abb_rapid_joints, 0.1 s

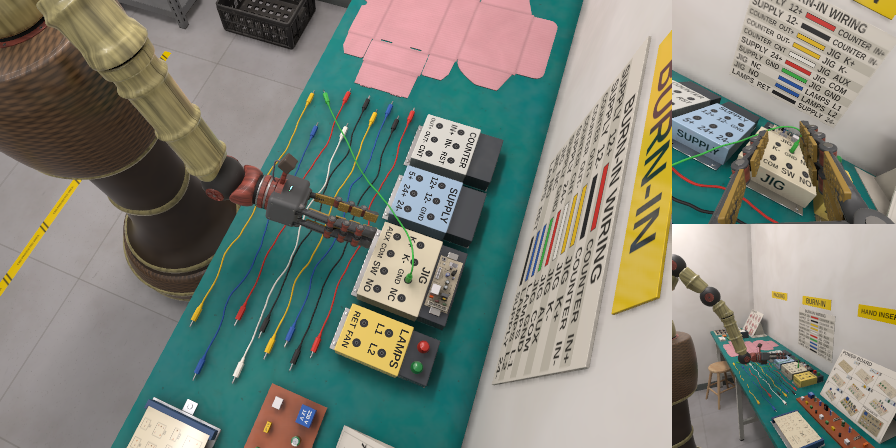R joints 29 32 92 38 159 63 -22, 695 -270 138, 97 -18 -18, -7 -88 47, 49. Torso joints 409. Base. Camera 711 -588 895, -8 38 -92, 99 11 -5
MoveAbsJ [29.3,32.3,91.7,37.7,158.9,62.8,-21.9], vmax, fine, tool0;
g_MoveTo 48.8;
Set_torso [408.7];
Set_base [0.0,0.0,0.0];

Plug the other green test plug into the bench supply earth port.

MoveAbsJ [27.7,23.0,94.9,43.5,154.2,56.4,-40.8], vmax, fine, tool0;
g_MoveTo 51.5;
Set_base [0.0,-0.1,0.0];
